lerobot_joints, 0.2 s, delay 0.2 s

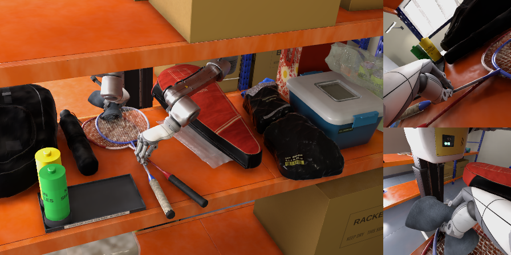R joints 70 74 -78 134 130 -72 -45, 311 -232 41, -45 -25 -86, -47 88 -1, 12, tips 15 27 135, 26 55 136, 7 55 137, -11 49 128. L joints 81 13 -74 66 106 -36 -30, 678 -234 31, 1 -28 -96, -10 95 -28, 0, tips 18 -46 132, 25 -56 136, 7 -56 136, -11 -54 131. Torso joints 687. Base. Camera 1938 -733 1064, -73 40 -55, 45 89 5
{"right_j1.pos": 69.6, "right_j2.pos": 74.4, "right_j3.pos": -78.3, "right_j4.pos": 134.2, "right_j5.pos": 130.1, "right_j6.pos": -71.9, "right_j7.pos": -45.4, "right_grip.pos": 11, "right_thumb_x.pos": 14.7, "right_thumb_y.pos": 27.4, "right_thumb_z.pos": 134.8, "right_index_x.pos": 25.8, "right_index_y.pos": 55.3, "right_index_z.pos": 136.1, "right_middle_x.pos": 6.7, "right_middle_y.pos": 55.0, "right_middle_z.pos": 137.1, "right_ring_x.pos": -10.7, "right_ring_y.pos": 49.5, "right_ring_z.pos": 128.3, "left_j1.pos": 80.8, "left_j2.pos": 13.3, "left_j3.pos": -73.8, "left_j4.pos": 65.7, "left_j5.pos": 105.8, "left_j6.pos": -35.8, "left_j7.pos": -30.0, "left_grip.pos": 0, "left_thumb_x.pos": 18.0, "left_thumb_y.pos": -46.1, "left_thumb_z.pos": 132.4, "left_index_x.pos": 24.6, "left_index_y.pos": -55.6, "left_index_z.pos": 135.6, "left_middle_x.pos": 7.2, "left_middle_y.pos": -56.0, "left_middle_z.pos": 136.3, "left_ring_x.pos": -11.2, "left_ring_y.pos": -53.8, "left_ring_z.pos": 130.5, "t1.pos": 687.0, "forward.pos": 0.0, "left.pos": 0.0, "turn_left.pos": 0.0}

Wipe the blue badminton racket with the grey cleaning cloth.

{"right_j1.pos": 71.8, "right_j2.pos": 64.9, "right_j3.pos": -76.6, "right_j4.pos": 129.5, "right_j5.pos": 127.8, "right_j6.pos": -66.9, "right_j7.pos": -39.0, "right_grip.pos": 0, "right_thumb_x.pos": 21.5, "right_thumb_y.pos": 79.0, "right_thumb_z.pos": 110.5, "right_index_x.pos": 17.3, "right_index_y.pos": 27.1, "right_index_z.pos": 121.1, "right_middle_x.pos": 4.9, "right_middle_y.pos": 36.8, "right_middle_z.pos": 127.0, "right_ring_x.pos": -10.6, "right_ring_y.pos": 48.7, "right_ring_z.pos": 128.4, "left_j1.pos": 80.5, "left_j2.pos": 13.0, "left_j3.pos": -73.9, "left_j4.pos": 65.0, "left_j5.pos": 105.8, "left_j6.pos": -36.0, "left_j7.pos": -30.5, "left_grip.pos": 0, "left_thumb_x.pos": 17.0, "left_thumb_y.pos": -46.9, "left_thumb_z.pos": 132.1, "left_index_x.pos": 23.5, "left_index_y.pos": -51.0, "left_index_z.pos": 133.9, "left_middle_x.pos": 6.3, "left_middle_y.pos": -49.8, "left_middle_z.pos": 134.1, "left_ring_x.pos": -11.2, "left_ring_y.pos": -53.1, "left_ring_z.pos": 130.7, "t1.pos": 686.3, "forward.pos": 0.0, "left.pos": 0.1, "turn_left.pos": 0.0}
